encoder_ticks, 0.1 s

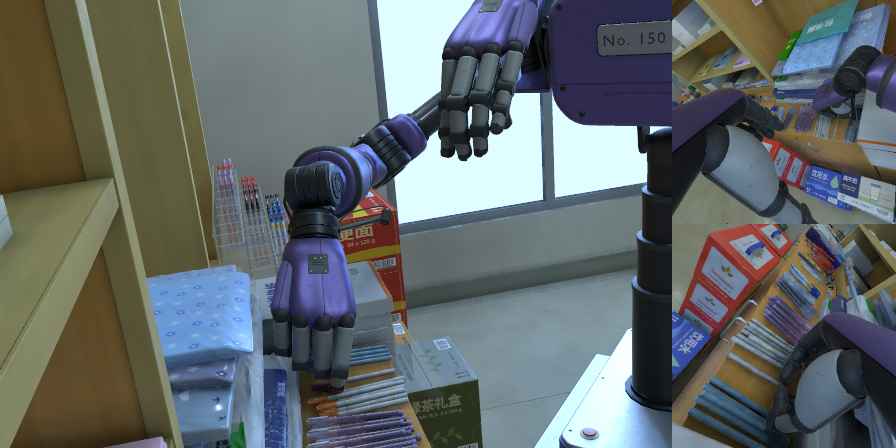R joints 67 25 -48 61 58 -63 -21, 1037 -310 809, 9 -10 -99, 77 64 0, 3, tips 29 60 195, 32 104 198, 9 76 129, -17 70 116, -37 68 104. L joints 110 1 -79 85 67 -98 80, 750 -145 1180, 0 0 -100, -100 0 0, 168, tips 26 19 216, 37 -182 218, 7 -183 219, -22 -184 213, -49 -181 180. Torso joints 400. Camera 1871 400 1451, -75 -59 -32, -58 80 -12
2815,2335,1506,2739,2711,1326,1811,3,29,60,195,32,104,198,9,76,129,-17,70,116,-37,68,104,3299,2059,1149,3010,2808,935,2957,168,26,19,216,37,-182,218,7,-183,219,-22,-184,213,-49,-181,180,400

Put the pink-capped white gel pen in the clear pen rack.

2812,2332,1507,2733,2711,1330,1807,4,29,60,195,32,104,198,9,76,130,-18,71,116,-37,68,104,3299,2059,1149,3010,2808,935,2957,168,26,19,216,37,-182,218,7,-183,219,-22,-184,213,-49,-181,180,400
